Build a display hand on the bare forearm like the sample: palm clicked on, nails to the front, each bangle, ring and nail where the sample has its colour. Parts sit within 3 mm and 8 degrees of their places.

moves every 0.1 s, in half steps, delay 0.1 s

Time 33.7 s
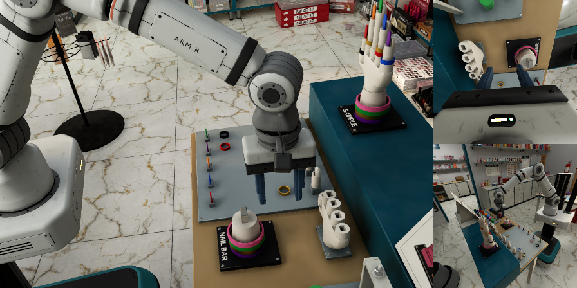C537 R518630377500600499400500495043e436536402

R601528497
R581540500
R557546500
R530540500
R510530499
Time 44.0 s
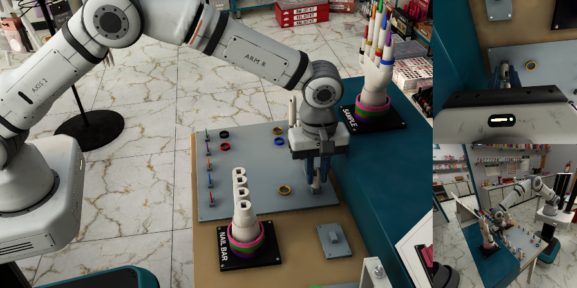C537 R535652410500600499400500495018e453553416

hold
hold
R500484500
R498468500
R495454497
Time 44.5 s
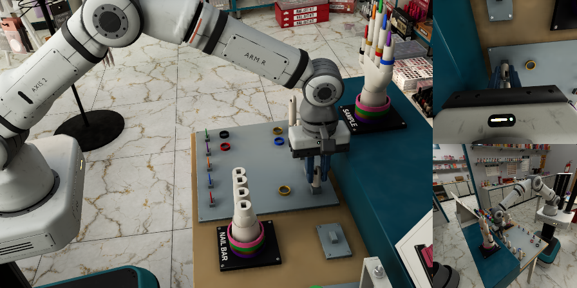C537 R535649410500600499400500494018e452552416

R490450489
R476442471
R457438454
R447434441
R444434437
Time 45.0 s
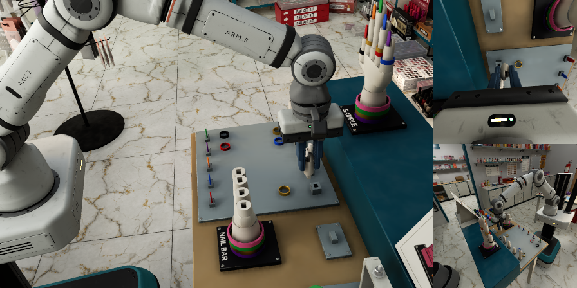C537 R527634401500600499400500494018e442540412

R444438435500500500500
R442440434
R440442434
R437444432
R437450430
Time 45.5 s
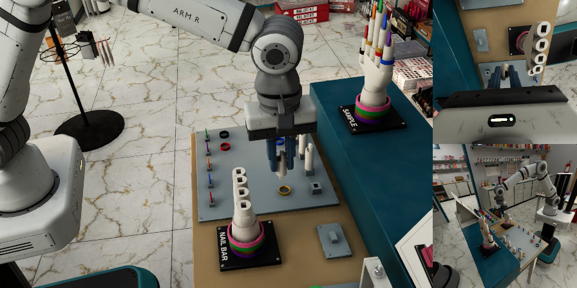C537 R511618383500600500400500494018e426528406

R437456430
R442472436
R449488445
R469508466
R485518484
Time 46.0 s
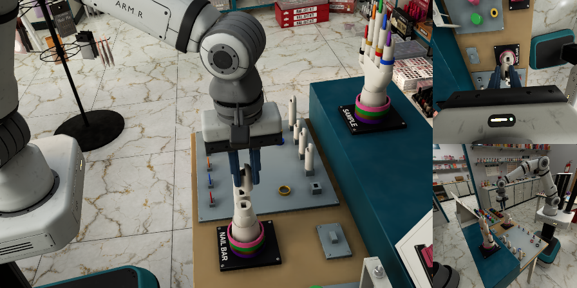C537 R497612368500600500400500494018e416523402

hold
R500504498
hold
hold
hold
R498504500
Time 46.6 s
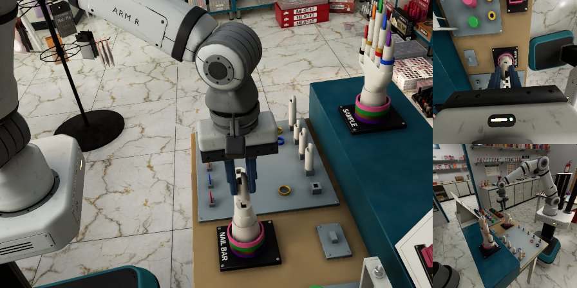C537 R496614367500600499400500494018e417523401

R498508500
R500510500500502498500
R500512500
R498514500500500500500
R500516500
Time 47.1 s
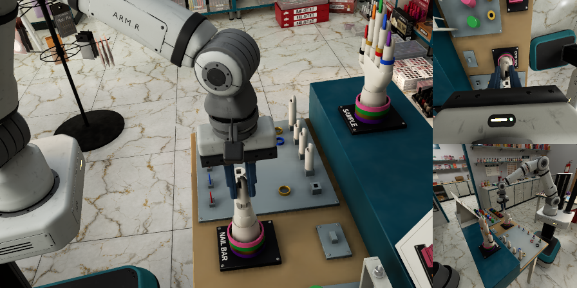C537 R496617367500600499400500495018e417523401

R500514500
R500510500
hold
hold
R500502500500500500511
hold
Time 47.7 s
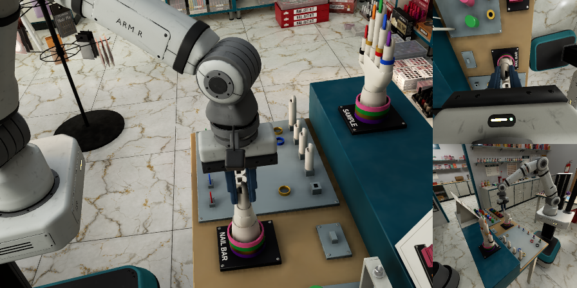C537 R496619367500600499400500494018e418524401

hold
hold
hold
hold
R500484500
R501468504500500500507
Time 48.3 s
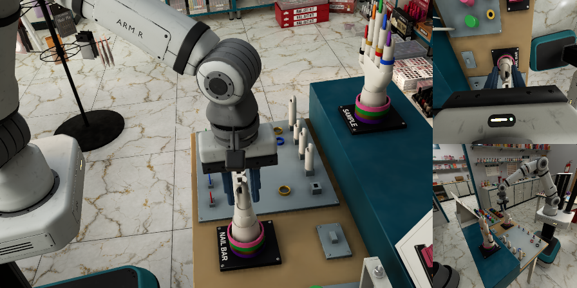C537 R496618367500600499400500494029e417524401

R505454518500504500500
R511450537500510500500
R518466566500516500500
R523492588500522500500
R528514597500524500500
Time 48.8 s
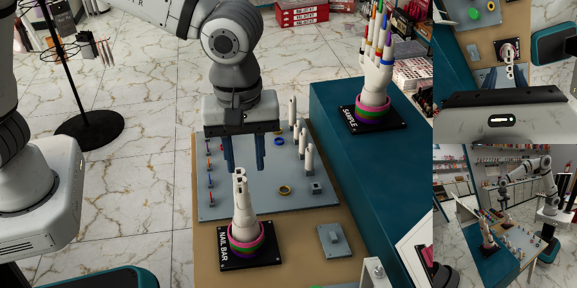C537 R500610381500600499400500506036e416522407

R528528595500524500500
R526536593502524500500
R524540594502524500500
R524544592500522500500
R525546589500522500500
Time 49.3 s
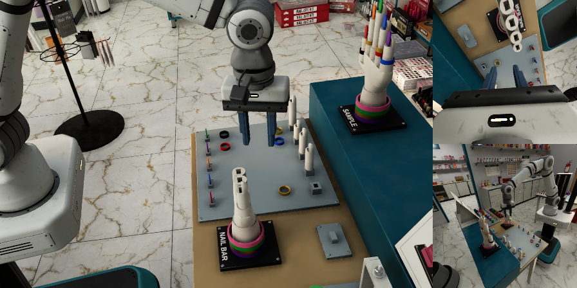C537 R507619406500600499404500528036e422524415

R525548587502522500500
R525550585502522500500
R523552586500522500500
R523554586500522500500
R522556584500520500500
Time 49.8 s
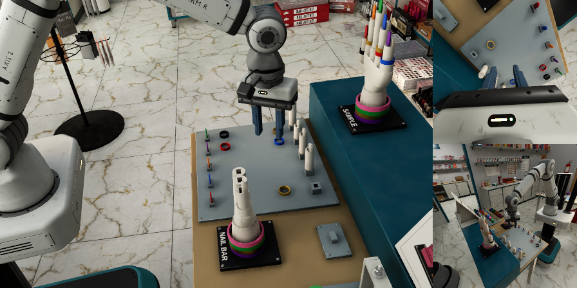C537 R514633429500600499412500547036e432531425

R522558582502520498500
R522560582502520498500
R522560578500520500500
R518558570500518500500
R515554558502516500500
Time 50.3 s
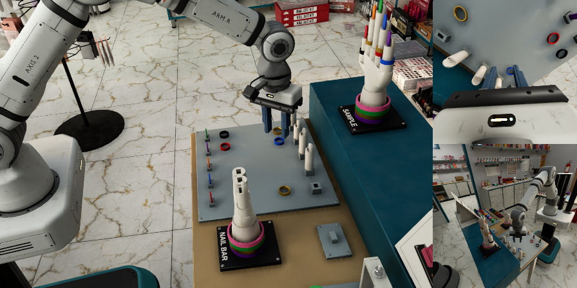C537 R520649451500600499422500563036e443542436

R510540539502510500500
R505526519500504500500
R501512508500502498500
hold
hold
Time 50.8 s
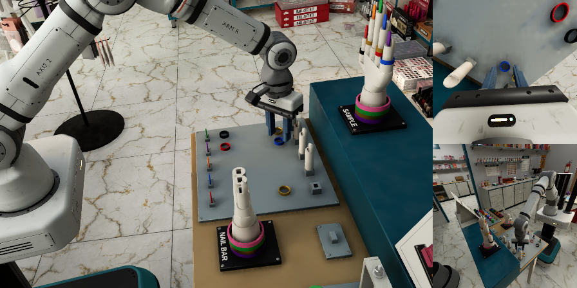C537 R521656456500600499425501567036e446547439

hold
hold
R500508500
R500516498
R500518498
R500512500
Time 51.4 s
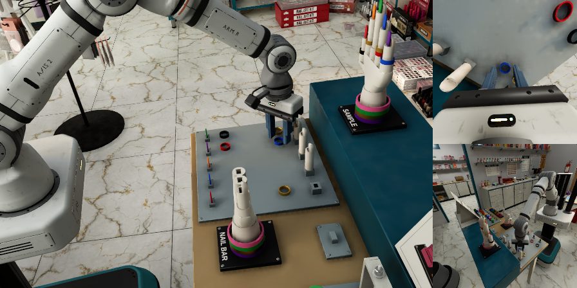C537 R522659456500600499425501567036e447548439

R500506500
hold
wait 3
R500500500500500500485
hold
hold
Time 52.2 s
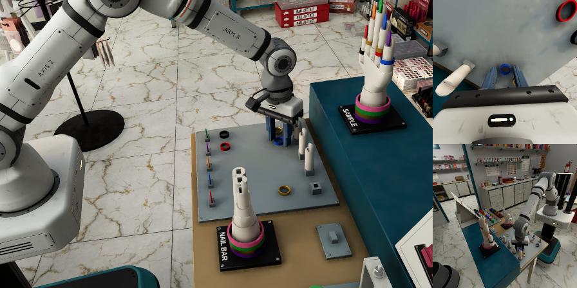C537 R522660456500600499425501567032e447548439

R500498500
hold
hold
R500500500500500500495
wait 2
R497486490500496500500
R493472477500494500500
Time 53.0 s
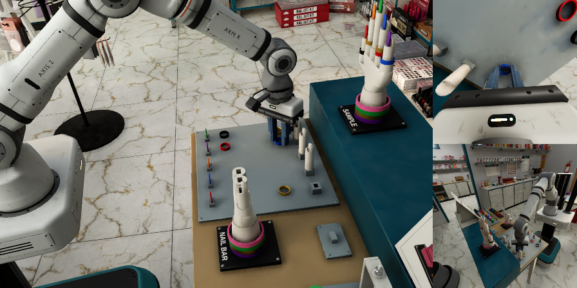C537 R522659455500600499425501566025e447548439

R487456453500488500500
R480444434500484502500
R478436420500480502500
R478436416500478500500
R475440415500478500500
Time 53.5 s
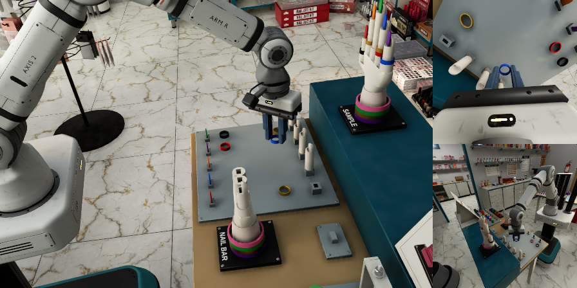C537 R517644438500600500415500553025e438537429

R475440413500478500500
R477440412500478500500
R475442413498478500500
R475444413498478500500
R475444413500478502500
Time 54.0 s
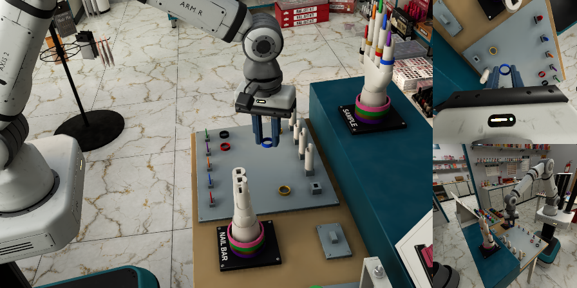C537 R510628414501600500406501535025e427527418

R477444410500478502500
R477446410498478500500
R474448409498476500500
R474450409500476500500
R476452406500476500500
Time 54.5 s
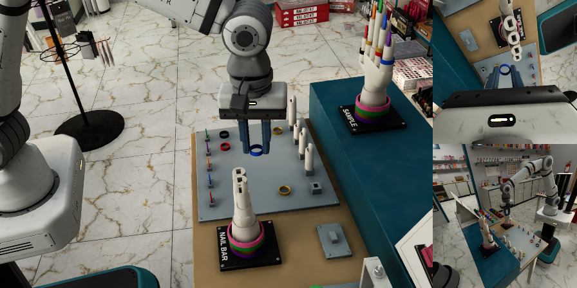C537 R503614390500600500401500514025e418523410

R474458407500476500500
R475468413500478500500
R478482422498482500500
R486500447498488500500
R494512473500494500500
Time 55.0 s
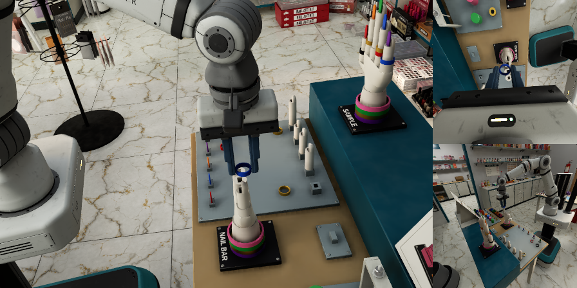C537 R497607369500600500400500495025e415522403

R499512490500496500500
hold
hold
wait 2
R498506500502502500500
R498514500
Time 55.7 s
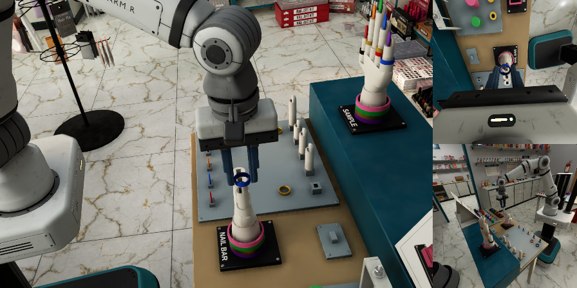C537 R496609368500600500400500494025e415522402

R498522500502500500500
R498524502
R500528500
R500532500
R500536500
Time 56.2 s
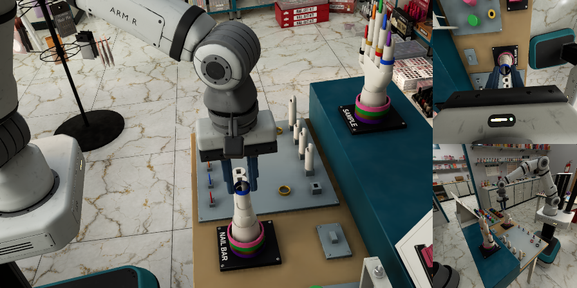C537 R496615368500600501400500494025e417523401

R500534500
R500524500
R500516500
R500508500
hold
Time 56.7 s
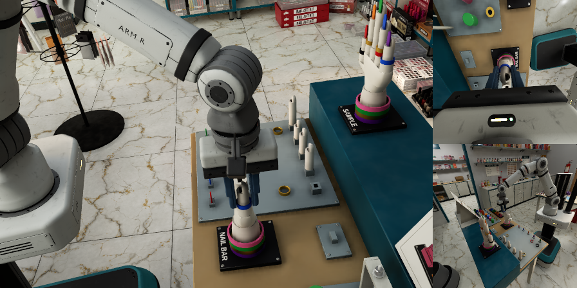C537 R496622368500600501400500494025e419525400

hold
R500500500500500500510
R500500500500500500508
hold
hold
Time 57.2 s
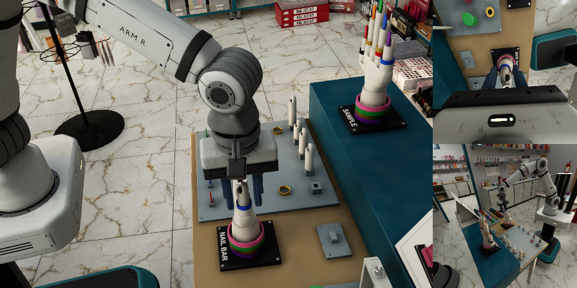C537 R496622368500600501400500494033e419525400

hold
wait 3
R500484500
R500466500
R498448500
R499440504500500500482
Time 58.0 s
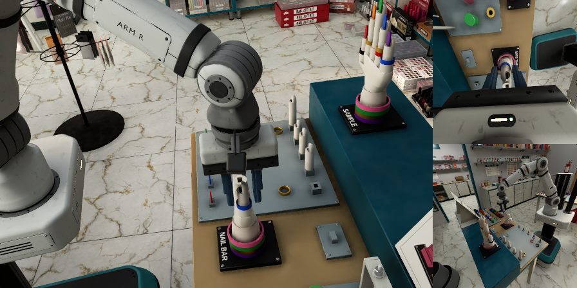C537 R496618368500600501400500494033e417523401

R495454521
R488478542
R484502569
R479522588
R476534597
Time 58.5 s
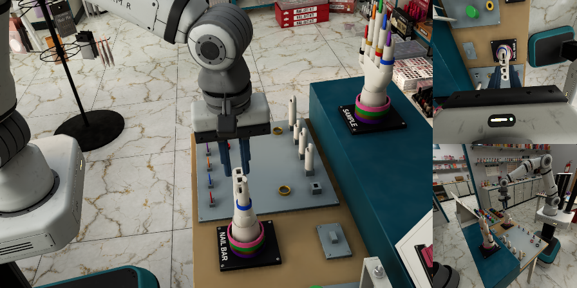C537 R493611379501600501400501494015e411519408

R476538597
R476542595500500502500
R478544594
R477546592500500500500
R477548592
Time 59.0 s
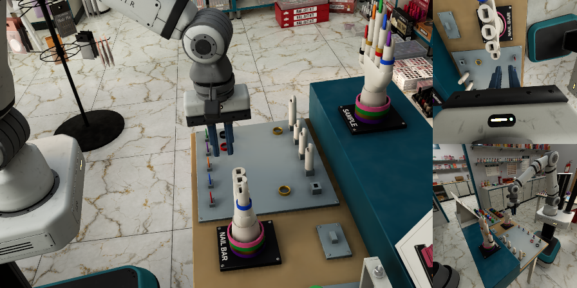C537 R488622405500600501400500494015e408517416

R477550590500500500500
R477552590
R477552590500500500500
R479552588
R478554586500500500500
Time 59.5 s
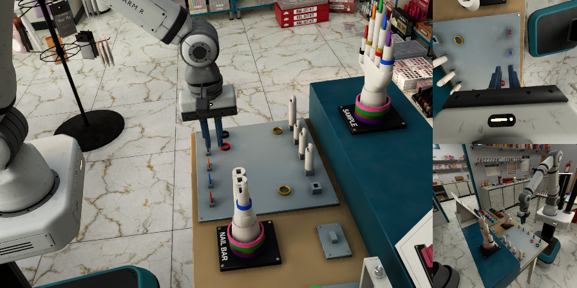C537 R482636430500600500400500494015e411519425

R478556586
R481556578
R483552565
R490540542
R495526523
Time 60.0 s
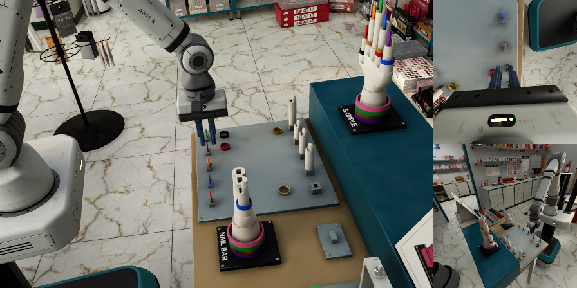C537 R477651450500600499400500494015e418523434

R497514508500500500500
hold
hold
hold
hold
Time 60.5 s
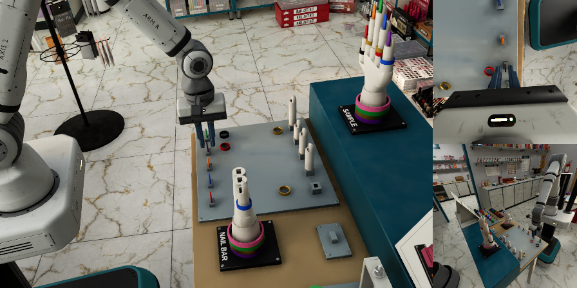C537 R476654452500600499400500494015e419524435

hold
R498500500500500500485
hold
hold
hold
hold
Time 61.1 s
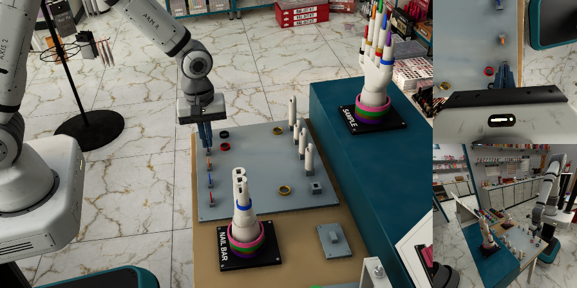C537 R476654452500600499400500494001e419524435

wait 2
R500484500
R501468496
R505450479
R510440458
R515434437
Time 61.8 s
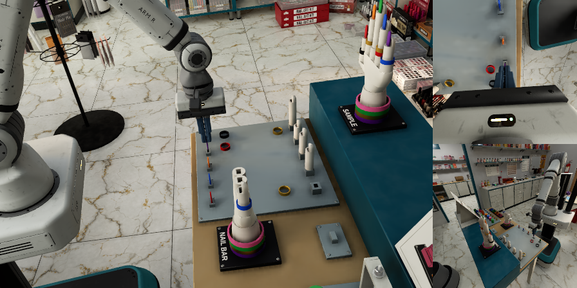C537 R477646449500600499400500494001e413520432

R517436423
R520440416
R522444414500500500500
R520446414
R519448412
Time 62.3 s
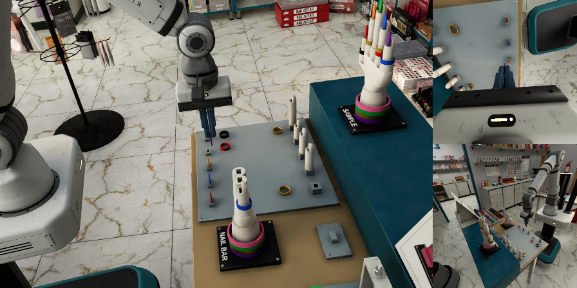C537 R482629427500600500400500494001e406516422

R521448412
R523450410
R523452410
R521454408
R521456408
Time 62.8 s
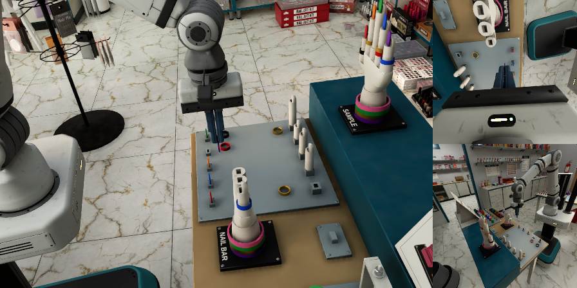C537 R487616403500600500400500494001e405516415

R521458408
R523460408
R523462408
R519470412
R517478423
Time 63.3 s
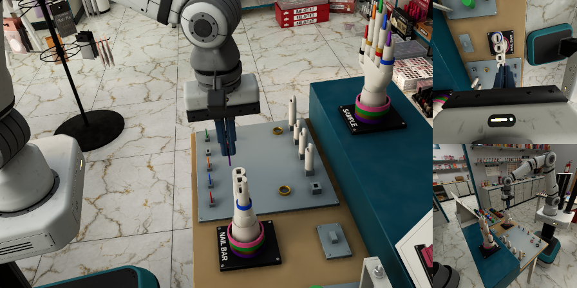C537 R493605378500600500400500494001e410519406

R512490446
R509500468
R504504487
hold
hold
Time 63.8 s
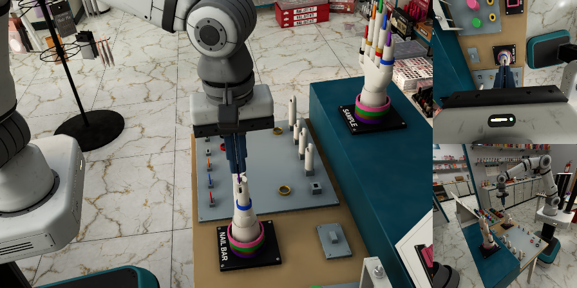C537 R495603367500600499400500494001e413521403

hold
hold
R500506500
R500512498
R500518498
R500518500
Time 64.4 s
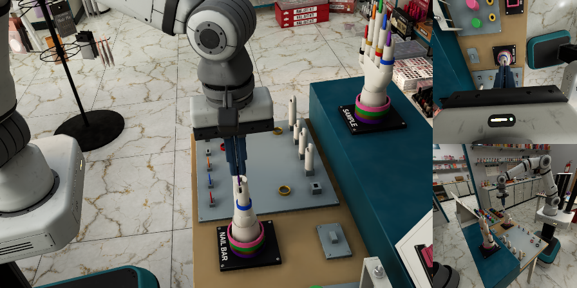C537 R495605367500600499400500494001e413521402

R500516500
R500514500
R500514500
R500512500
R500508500
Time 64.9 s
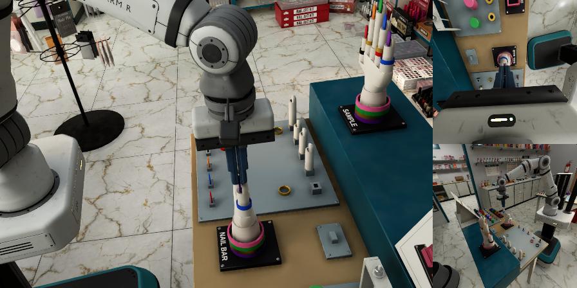C537 R495609367500600499400500494001e414522402

hold
hold
R500502500500500500512
hold
hold
hold
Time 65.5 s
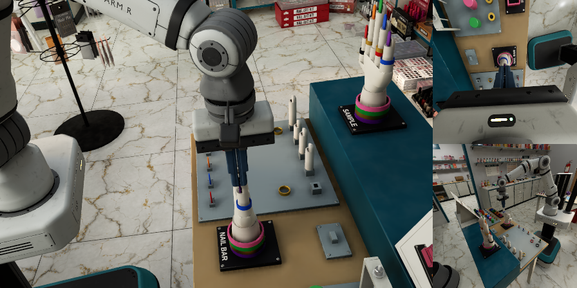C537 R495610367500600499400500494009e414522402

hold
hold
hold
hold
hold
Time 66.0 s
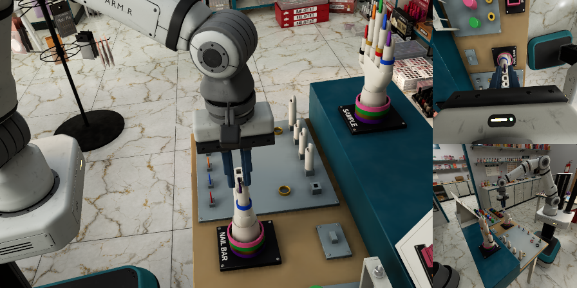C537 R495610367500600499400500494013e414522402

hold
hold
R500496500
R503486504
R508474511500500498519
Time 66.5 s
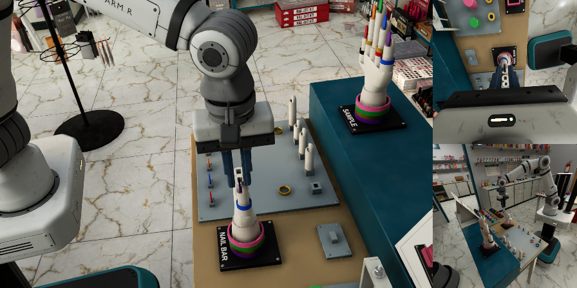C537 R495609367500600499400500494013e414522402

R521472535
R537480559
R552498575
R557516583502500502500
R557528585
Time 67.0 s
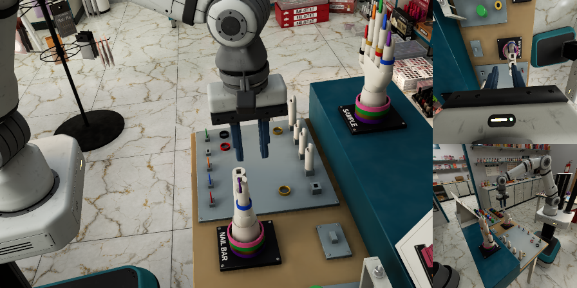C537 R504605381501600499400501494032e420524407

R555536583500500500500
R552542581
R552546579
R552550577
R552552575
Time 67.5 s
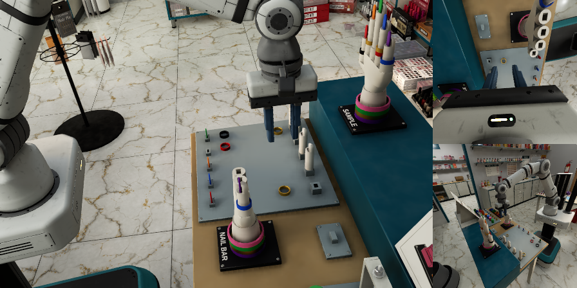C537 R519616403500600499400500494032e433532415

R549556572
R547562570
R542570565
R536574555
R523574535
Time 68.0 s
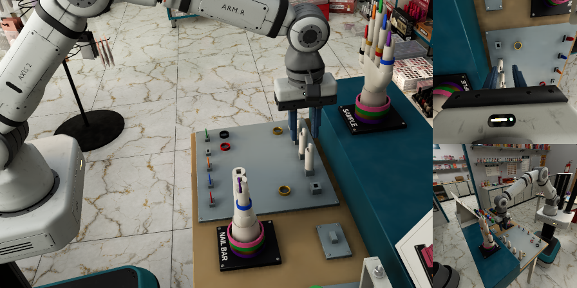C537 R532633421500600499400500494032e446545422

R511570517
R503552506
R500534502
R500516500
hold
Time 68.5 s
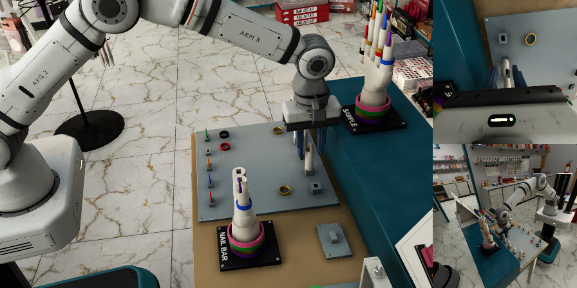C537 R535647425500600499400500494032e451550423

hold
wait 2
R498500498500500500480
hold
R500500498500502500500
hold
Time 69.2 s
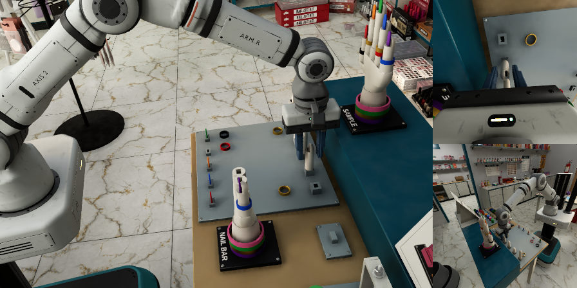C537 R534648425500600499400500494032e450550423

hold
hold
hold
hold
hold
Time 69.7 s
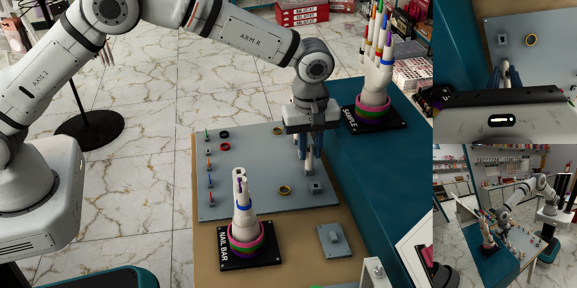C537 R535648425500600499400500495018e451550423

R500484500
R498466498500500500494
R488444488
R478430471
R465424453
